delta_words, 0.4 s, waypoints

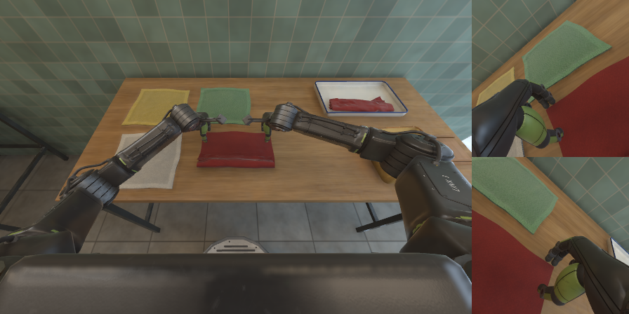R 123 546 462, 1 100 1, 0 -1 100, 42, tips 15 18 124, 24 76 125, 6 76 125, -10 41 66, -21 39 60. L -123 550 465, 3 100 0, -1 0 -100, 44, tips 15 -17 125, 23 -77 125, 6 -77 125, -10 -40 66, -22 -39 59. Base. Head 0 57. Camera 586, 0 84 54, 100 0 0

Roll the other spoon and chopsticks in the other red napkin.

R down 21 tipaway 0 open 1t500500500i500500500m500500500r500500499l499500499 L left 1 down 21 near 1 tipaway 0 open 1t500500500i500500500m500500500l500500500 B500500500
